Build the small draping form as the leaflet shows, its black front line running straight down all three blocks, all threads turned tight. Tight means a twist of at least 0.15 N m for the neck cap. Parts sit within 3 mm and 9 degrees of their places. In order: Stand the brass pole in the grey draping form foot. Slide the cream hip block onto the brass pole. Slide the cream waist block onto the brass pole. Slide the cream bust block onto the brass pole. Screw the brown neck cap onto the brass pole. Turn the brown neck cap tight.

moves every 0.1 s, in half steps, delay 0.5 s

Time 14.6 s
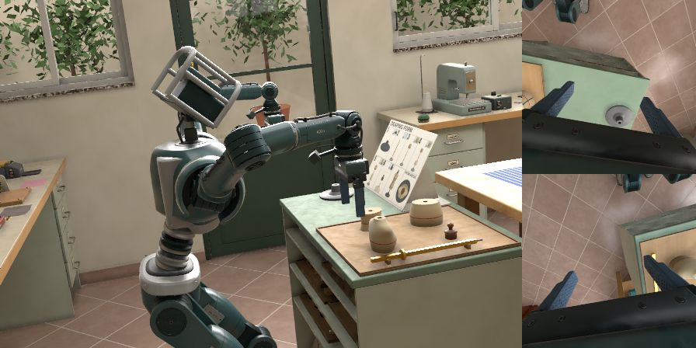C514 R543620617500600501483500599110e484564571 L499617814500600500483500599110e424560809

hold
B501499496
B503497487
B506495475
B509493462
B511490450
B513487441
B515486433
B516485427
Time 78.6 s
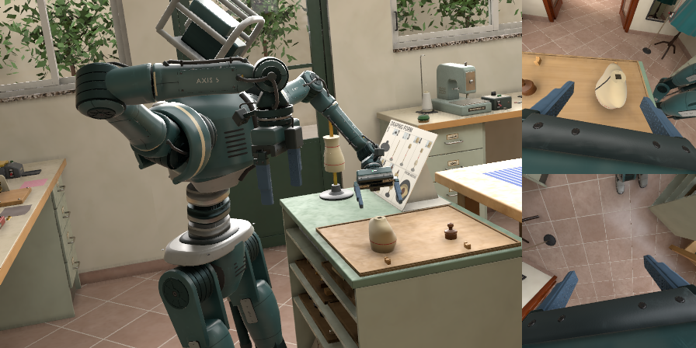C514 R499578521500600500547500588110e424522522 L574646704499556417400500502110e530555756

L490552470
L489558464
L492558464502500501500
L495556466
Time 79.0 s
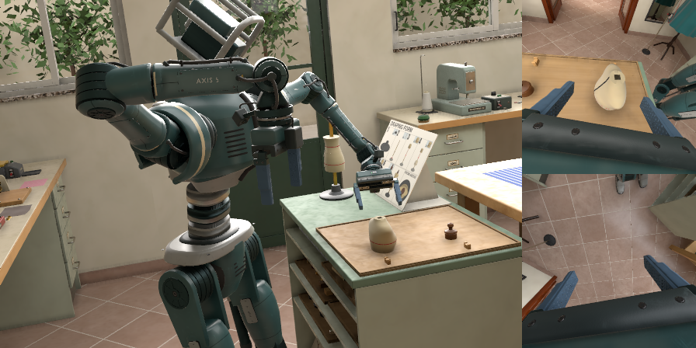C514 R499578521500600500547500588110e424522522 L574648702499556417400500502110e530556756

L499552469
L499542474500500500500
L499532479
L500522487
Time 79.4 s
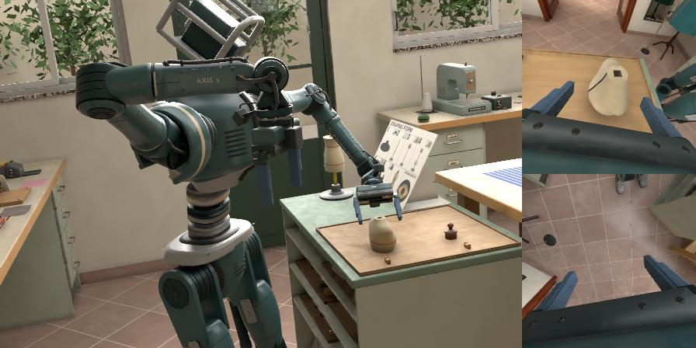C514 R499578521500600500547500588110e424522522 L572659696497555417400499503110e531565756

L499514492
hold
hold
L500500500500500500460
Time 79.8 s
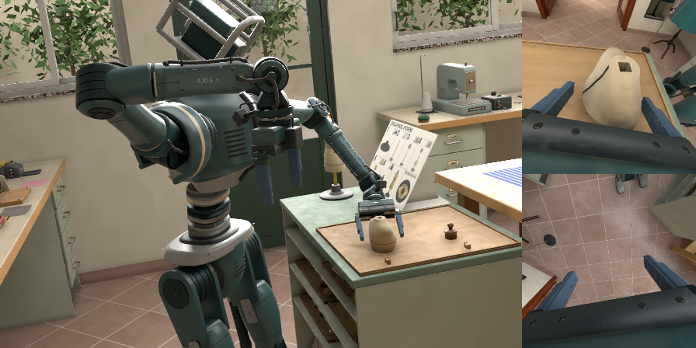C514 R499578521500600500547500588110e424522522 L572669689497555417400499503110e532577753

L500500500500500500460
L500500500500500500460
L500498500500500500460
L500500500500500500460
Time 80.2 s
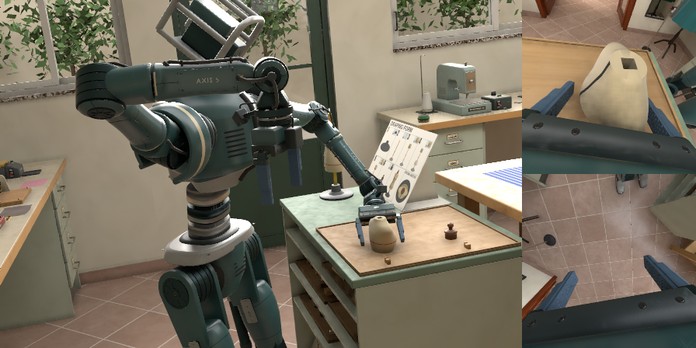C514 R499578521500600500547500588110e424522522 L571671688497555417400499503110e532580752

L500500500500500500460
L500500500500500500490
L500500500500500500490
L500500500500500500490
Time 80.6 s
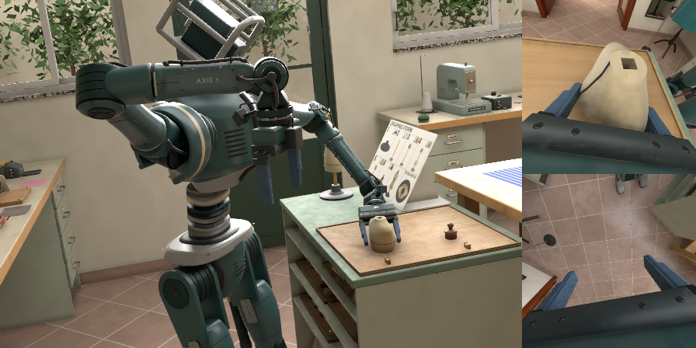C514 R499578521500600500547500588110e424522522 L571671688497555417400499503083e532580752

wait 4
L500494500
L500484500
L503462500
L504440501
L512416504500494500500
L522398507498488499500
L534386511498482499500
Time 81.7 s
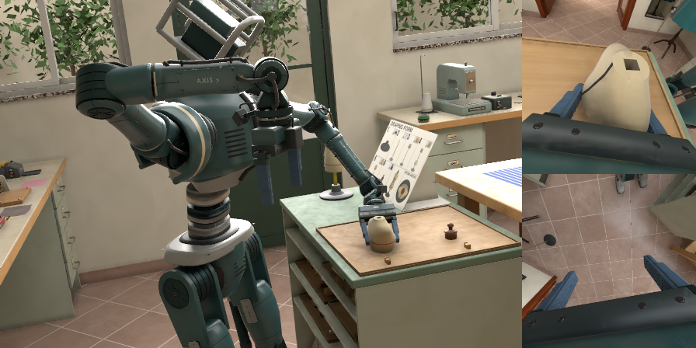C514 R499578521500600500547500588110e424522522 L571671688497555417400499503079e532580752

L543382516498476499500
L551382522499470502500
L558386529499466502500
L565390537498462499500
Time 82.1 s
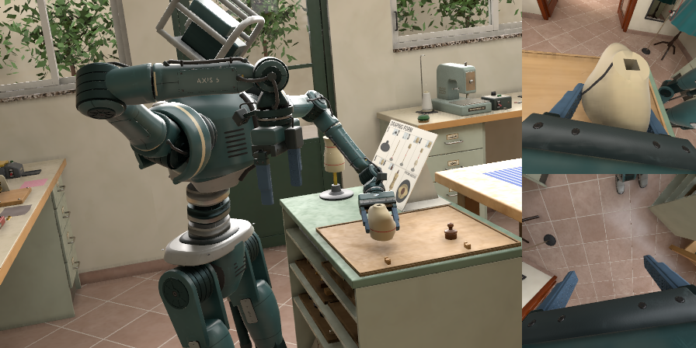C514 R499578521500600500547500588110e424522522 L573659688499556417400499501079e532569755

L570394546498458499500
L572402557498456499500
L575408567498452499500e470442487
L575416577501448498500e474448485
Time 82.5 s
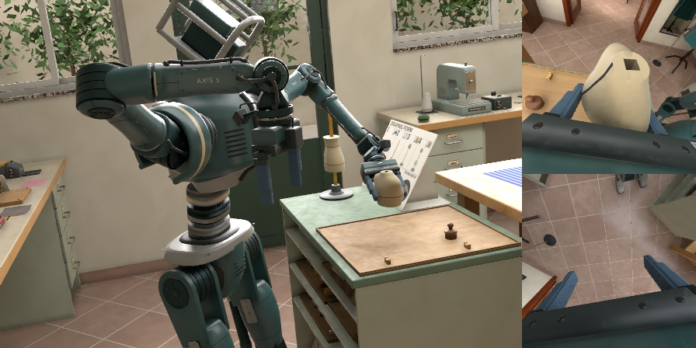C514 R499578521500600500547500588110e424522522 L581634692513556418401499483079e528546756

L573424589501444498500e477456485
L568436599498442499500e480466487
L562446610498440499500e487472488
L555458622501438498500
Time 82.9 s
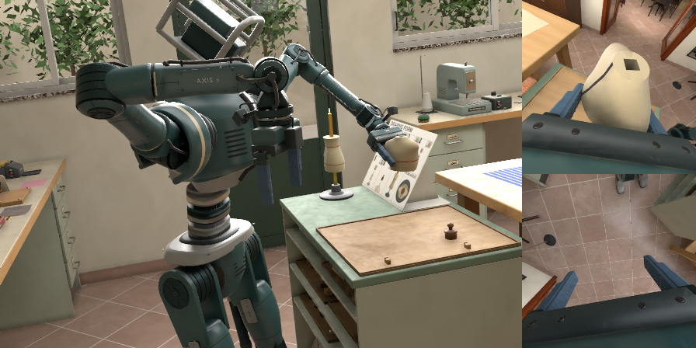C514 R499578521500600500547500588110e424522522 L596611702537556426411498454079e520531754

L545468630501438498500
L533478635500436500500
L522486640500436500500
L508494642503436500500
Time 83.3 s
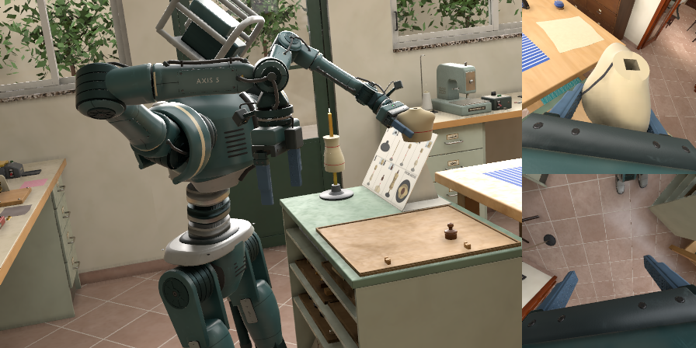C514 R499578521500600500547500588110e424522522 L612595721564556447437498422079e516521751

L495502642503436500500
L482508639500436500500
L470512638500436500500
L458512634502436501500e513512502
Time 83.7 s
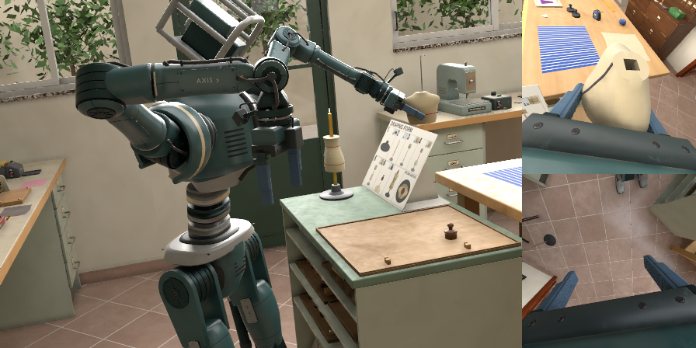C514 R499578521500600500547500588110e424522522 L622588748581556481479498402079e515517749

L446512630502436501500e516512502
L433512625502436501500e520510497
L422508619502434501500
L412502609502432501500
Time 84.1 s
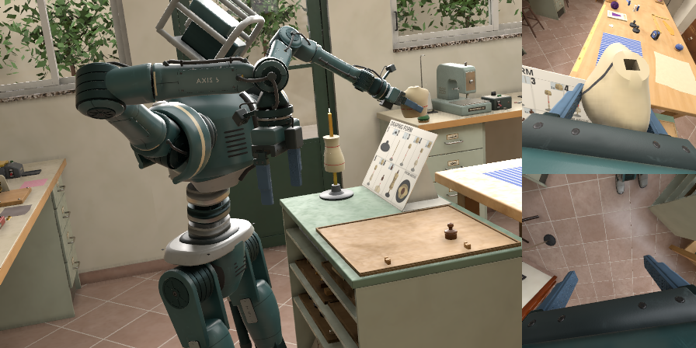C514 R499578521500600500547500588110e424522522 L622588779580556521526498404079e516518749

L404496600502432501500
L398490588500434500500
L399484574500438500500
L418484551502452501500
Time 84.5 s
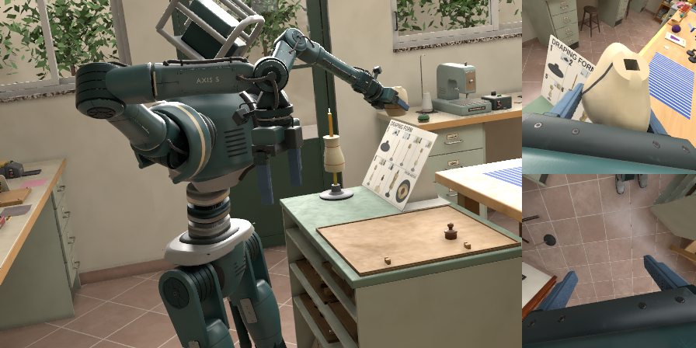C514 R499578521500600500547500588110e424522522 L609591810557556559572499431079e521520748

L446488532500468503500
L473494515
L492498504500496500500
hold
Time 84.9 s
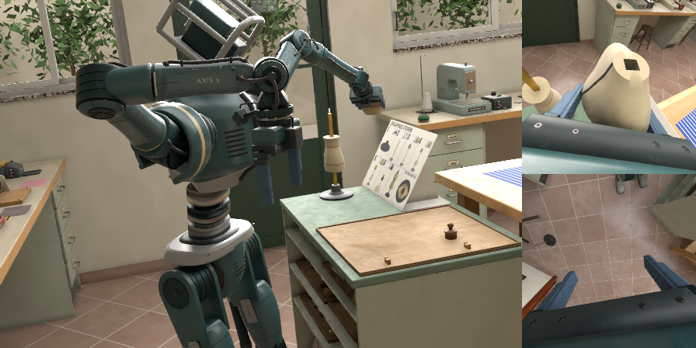C514 R499578521500600500547500588110e424522522 L591590829526556578595499469079e524521748

hold
L492488504
L480476513
L462466524
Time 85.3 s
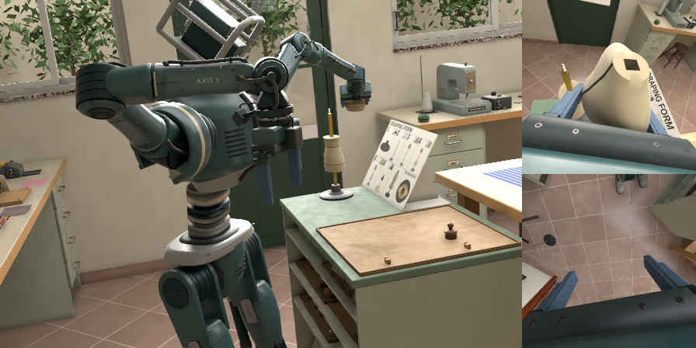C514 R499578521500600500547500588110e424522522 L579587837505556582600500494079e524523749

L445466533
L432478543499500502500
L425494549
L430504545e472500511
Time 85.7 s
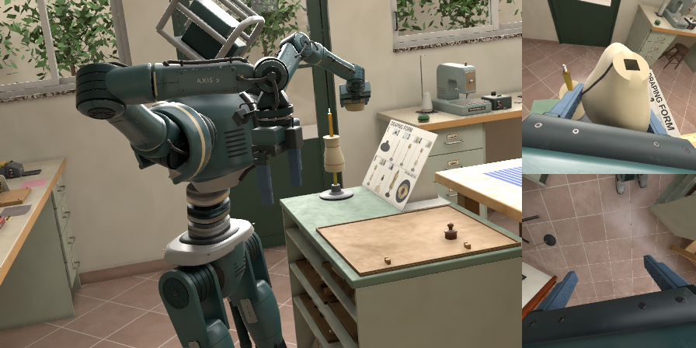C514 R499578521500600500547500588110e424522522 L578587837505556583600500494079e523522749

L442508536e478502509
L463510522e488506509
L482516511e498508506
L495522504e505508504
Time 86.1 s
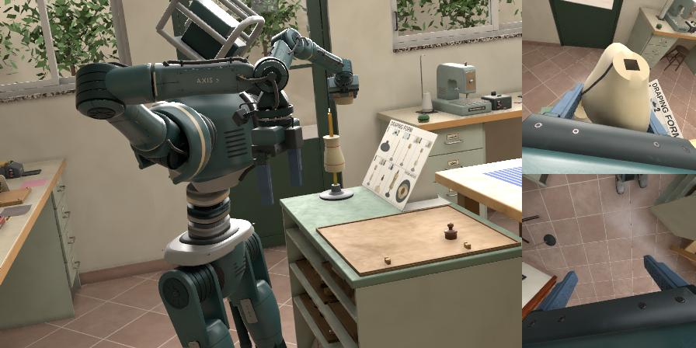C514 R499578521500600500547499588110e424522522 L567580844505557582600500494079e516519750

L499522502e508508503
L500518500e509506502
L500512500e507504500
L501506498498500499500e503502500
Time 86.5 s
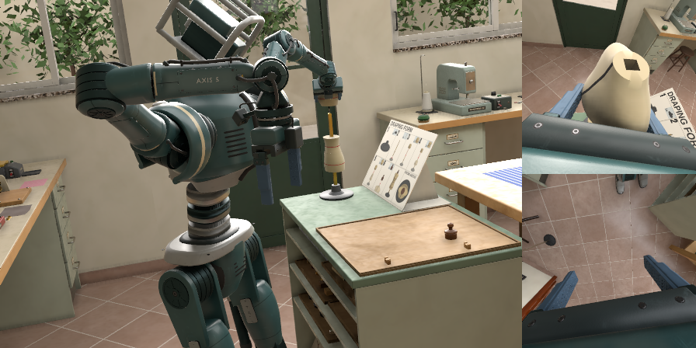C514 R499578521500600500547500588110e424522522 L555582852505557582600500494079e511520752

hold
hold
hold
L500500500
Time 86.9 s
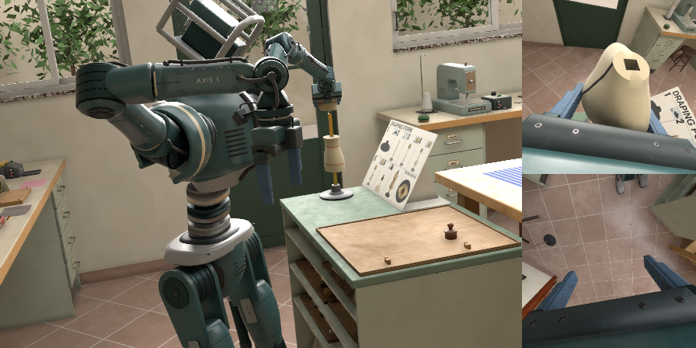C514 R499578521500600500547500588110e424522522 L555587853505557582600500494079e512522753

L498504499
L498510499
L500518500
L500534500
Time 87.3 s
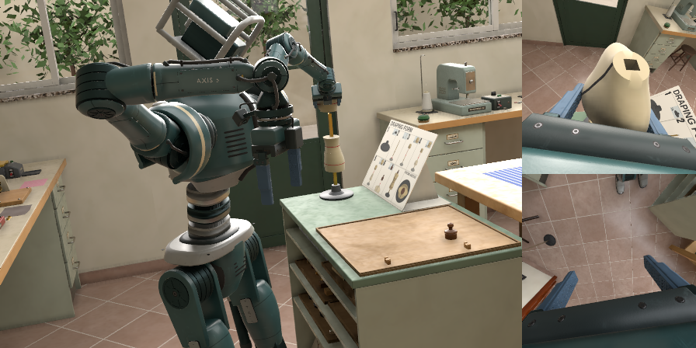C514 R499578521500600500547500588110e424522522 L555588853505558582600499494079e512522753

L500548500
L502564501
L500574503
L500570500
L500556500
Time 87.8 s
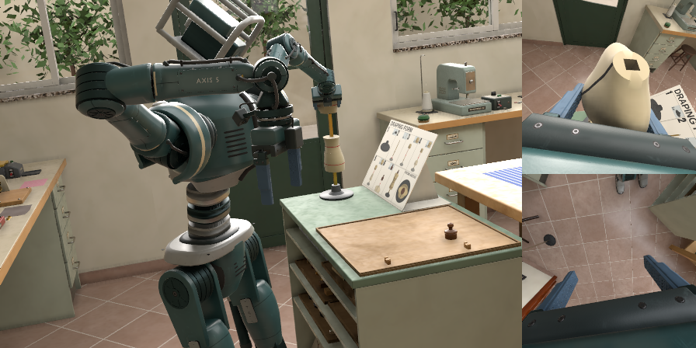C514 R499578521500600500547500588110e424522522 L555590853505558582600499494079e513523753

L500540500
L500528500
L500516500
L500508500
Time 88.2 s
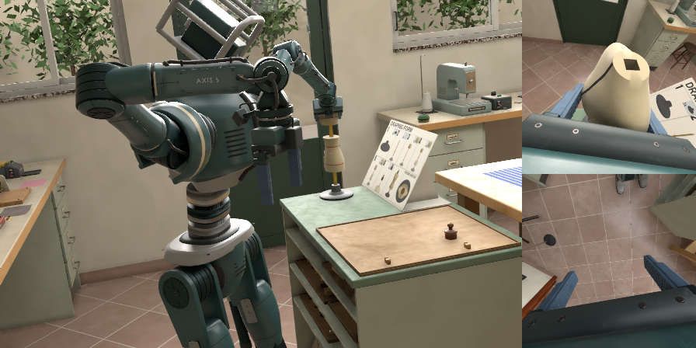C514 R499578521500600500547500588110e424522522 L555603853505558581600499494079e517530755

L500502500
hold
hold
L500500500500500500531
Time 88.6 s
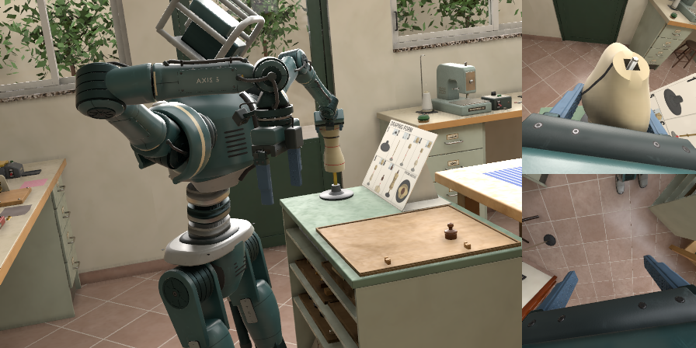C514 R499578521500600500547500588110e424522522 L554613853505558582600499494079e520536757

hold
hold
hold
hold
hold
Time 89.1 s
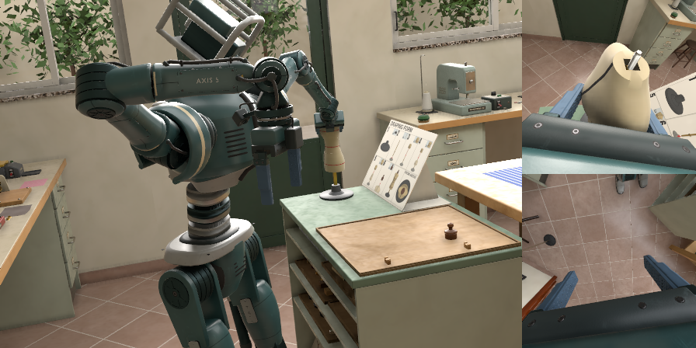C514 R499578521500600500547500588110e424522522 L554614853505558581600499494079e521536757

hold
hold
L500498493
L499496482
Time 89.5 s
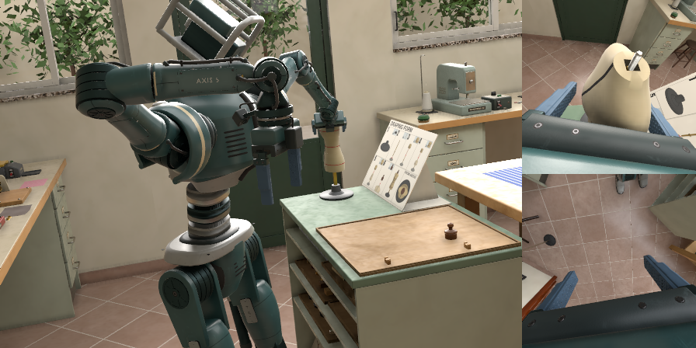C514 R499578521500600500547500588110e424522522 L554614853505558581600499494107e521536757

L496490462
L494484438
L497480422498500499500
L503486414495496496500
L517500408490490490500
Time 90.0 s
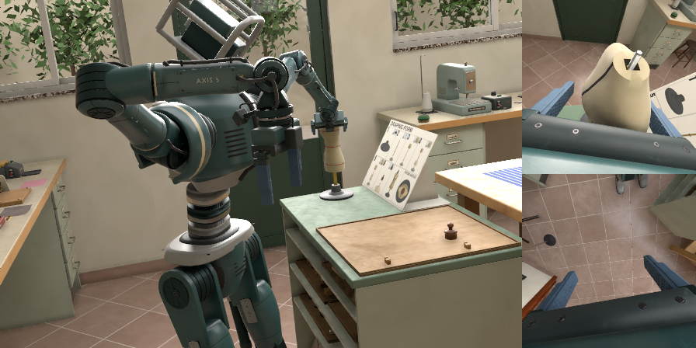C514 R499578521500600500547500588110e424522522 L554614852505558582600499494110e520535756

L532516401486484482500
L547530395481478475460e490498503
L555538391476474472500
L561544390475472471500
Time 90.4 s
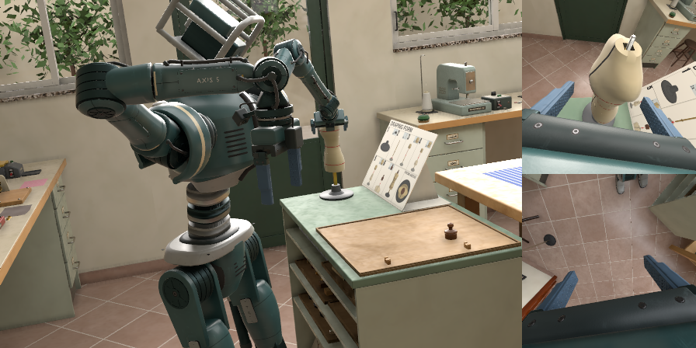C514 R499578521500600500547500588110e424522522 L554611840506558581600499494110e517526753

L561544390475470471500
L562546389473468472500
L562544389474468475500
L561542390475468476500
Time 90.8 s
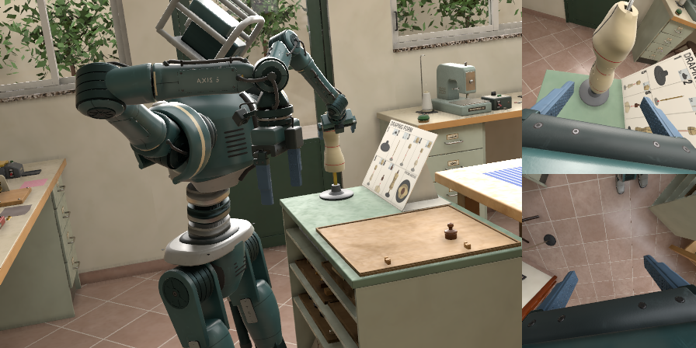C514 R499578521500600500547500588110e424522522 L560612819505564576599487505109e515520751

L561542390477466477500
L560542388476464479500
L560542388475464481500
L561540390476462482500
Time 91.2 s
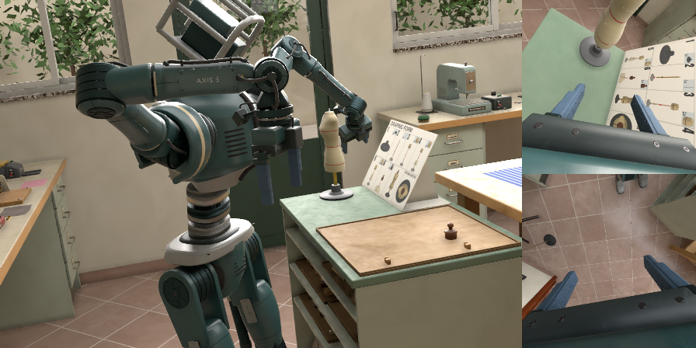C514 R499578521500600500547500588110e424522522 L573621795504577564590469531072e517527754

L561540390478462483500
L560540388477462485500
L560542388477460487500
L560540388477460487500
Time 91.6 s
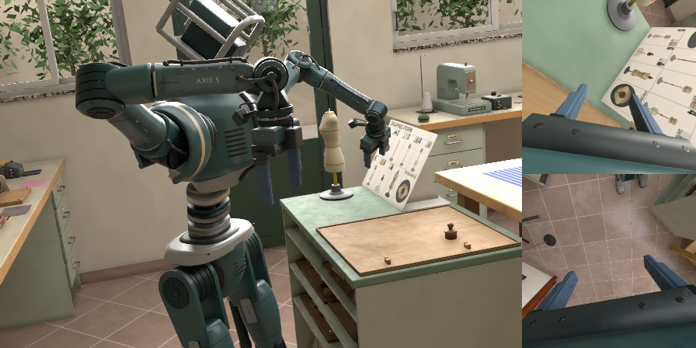C514 R499578521500600500547500588110e424522522 L586630771503586550572464559070e524540756

L559540389477460490500e550590440
L559540389479460491500
L560538388478460493500
L558538391479460494500
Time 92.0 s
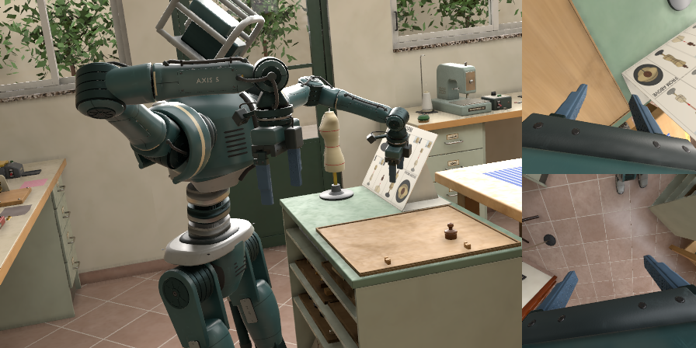C514 R499578521500600500547500588110e424522522 L600638747502594535547469582070e533562755

L556536397481460495500
L548530414482468497500
L533520440487478498500
L518512466494488498500
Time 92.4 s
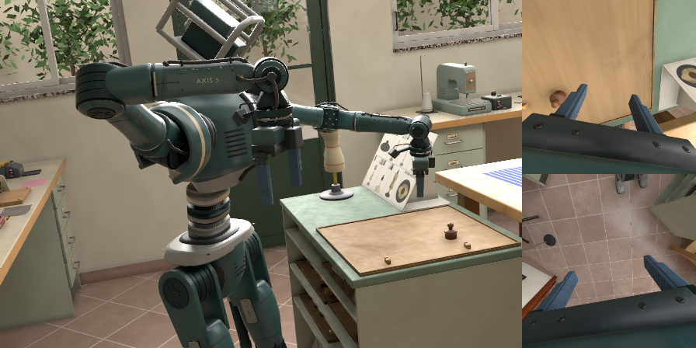C514 R499578521500600500547500588110e424522522 L613646722500598519517482597070e544583742

L510504487498494499500
L503502500
hold
hold
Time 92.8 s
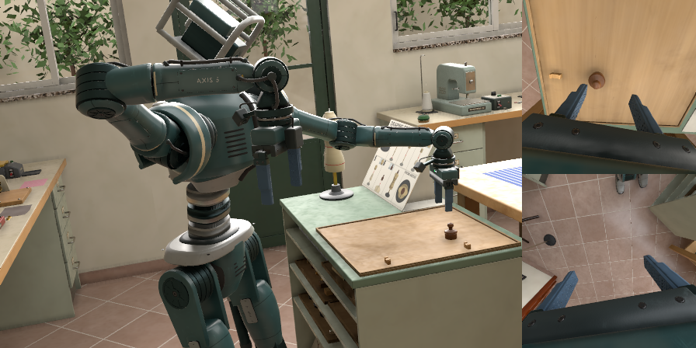C514 R499578521500600500547500588110e424522522 L625653700499600503489496599070e554593723

hold
L499510502
L500522503
L499540504
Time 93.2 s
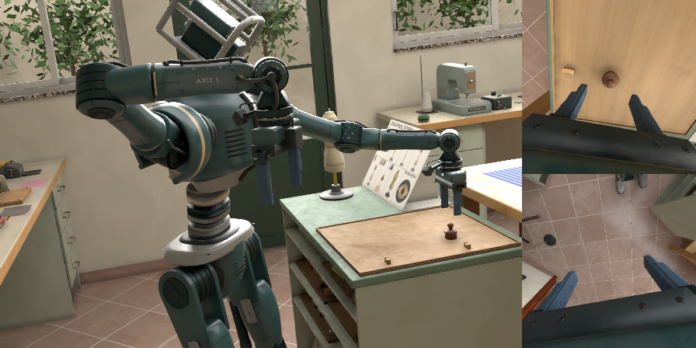C514 R499578521500600500547500588110e424522522 L627655696499600501483499598070e556593718

L499554504
L499562504
L499558502
L500550500
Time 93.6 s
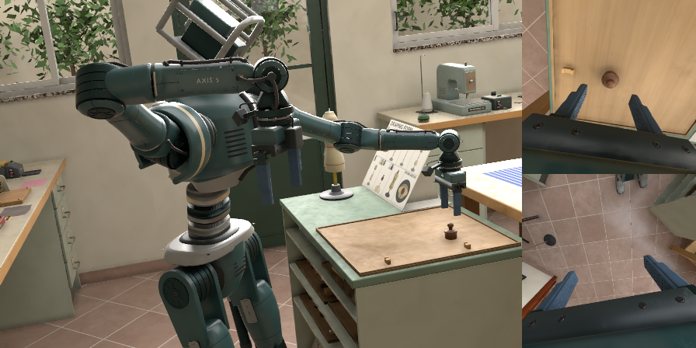C514 R499578521500600500547500588110e424522522 L627655696500600501483499598070e556594718

L502540501
L500526500
L500514500
hold
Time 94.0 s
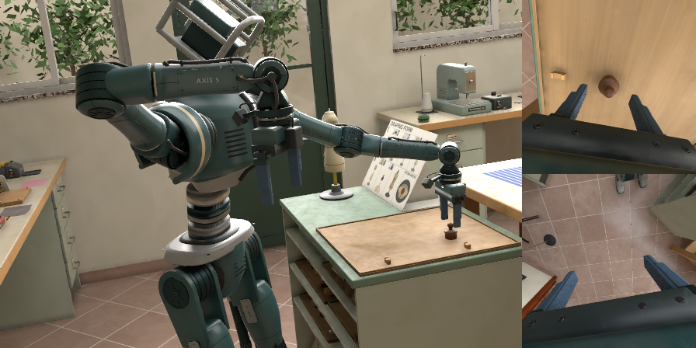C514 R499578521500600500547500588110e424522522 L627666697499600500483499599070e556597714

hold
hold
L500500500500500500460
L500500500500500500460
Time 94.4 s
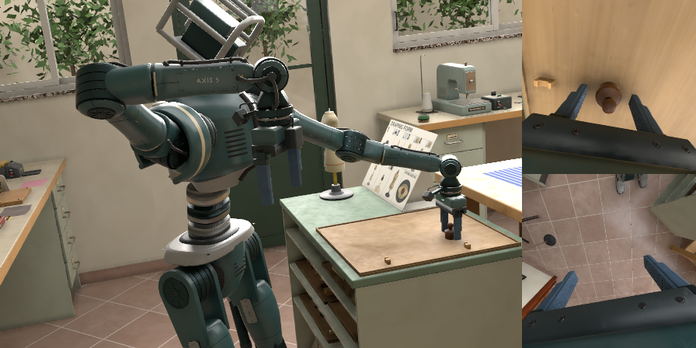C514 R499578521500600500547500588110e424522522 L627675697499600500483499599070e556599709

L500500500500500500460
L500500500500500500460
L500500500500500500460
L500500500500500500461
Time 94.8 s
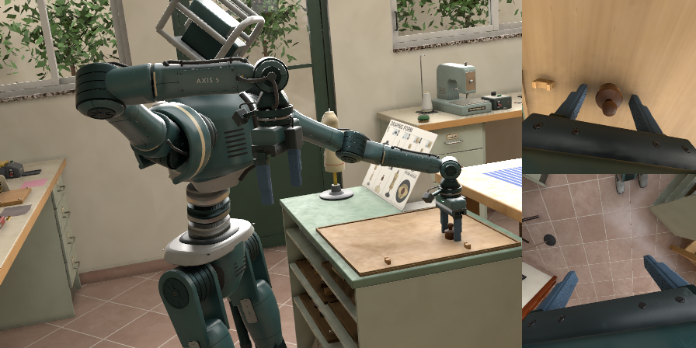C514 R499578521500600500547500588110e424522522 L627676697499600500483499599069e556599709

hold
hold
hold
hold
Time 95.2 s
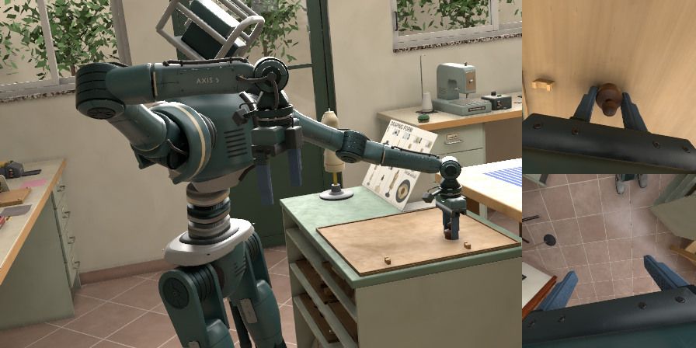C514 R499578521500600500547500588110e424522522 L627676697499600501483499599039e556599709

L500494500
L500486500
L500468503
L500448507
L496432525
L492424547e489466564
L487422570e480462573
L482422587
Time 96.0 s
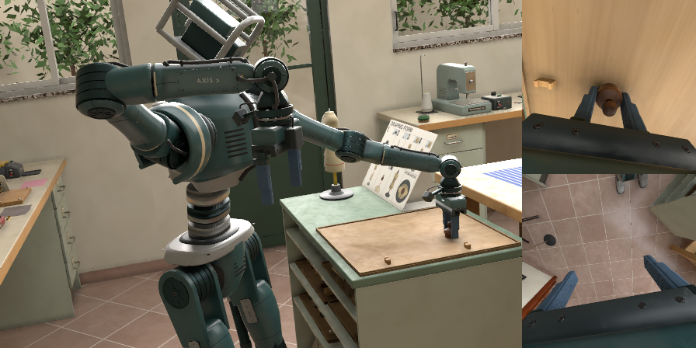C514 R499578521500600500547500588110e424522522 L627674697500600501483499599038e556599710

L477424593
L474424593
L470424593498500499500
L465424592
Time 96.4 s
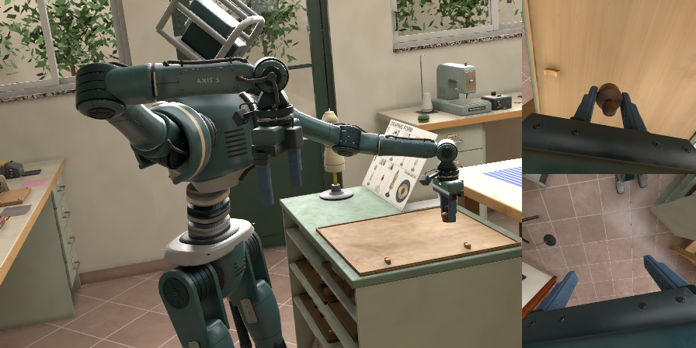C514 R499578521500600500547500588110e424522522 L626661702500600501483499599038e554594720

L461424591
L459422590
L456422587
L453422585
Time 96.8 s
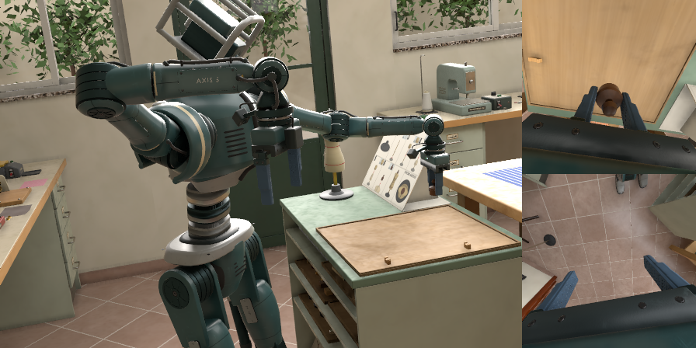C514 R499578521500600500547500588110e424522522 L622644722500600501483499599038e548586736

L450422582e453388529
L445420582
L441422578500500500500
L437424576
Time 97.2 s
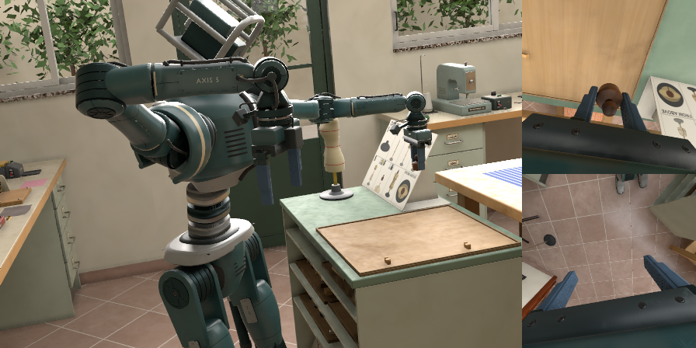C514 R499578521500600500547499588110e424522522 L613628742500600500483500599038e538572750

L434424573500500500500
L431422571
L428422568
L426424564
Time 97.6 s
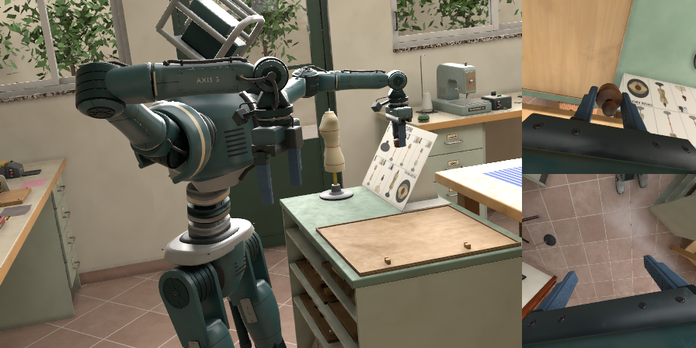C514 R499578521500600500547500588110e424521522 L602611760500600500483500599038e528549757

L428428558
L434434550
L448450538
L466468525e482484494
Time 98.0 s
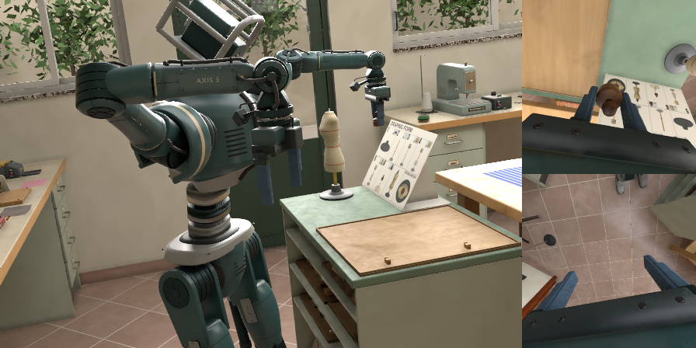C514 R499578521500600500547500588110e424521522 L588595776500600500483500599038e515535758

L484484511
hold
L500500500
hold
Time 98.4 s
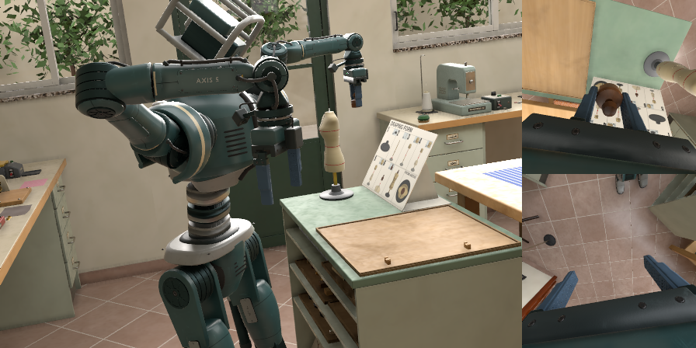C514 R499578521500600500547499588110e424521522 L573579789500600500483500599038e504528758

hold
B497503500
B493508500
B488514500
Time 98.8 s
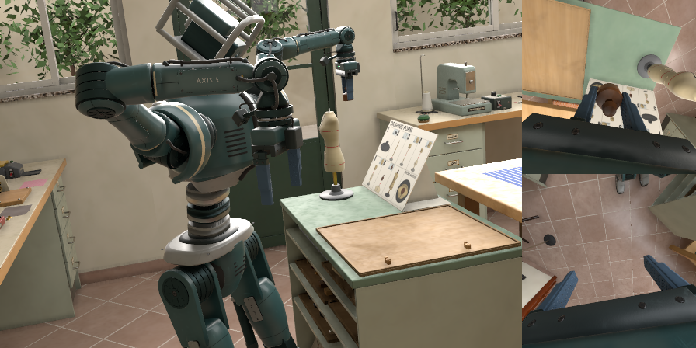C514 R499578521500600500547500588110e424522522 L568575792499600500483500599038e502526758

B484520500
B480525500
B476529500
B473532500
B471534500
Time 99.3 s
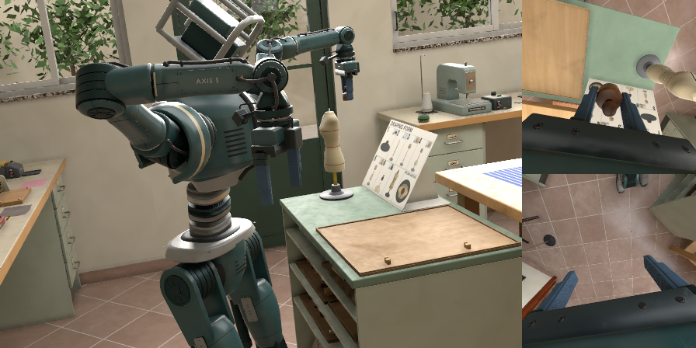C514 R499578523500600501547499588110e424522524 L568575793499600501483499599038e501526760

B470535500
B470536500
B471536500
B472534500
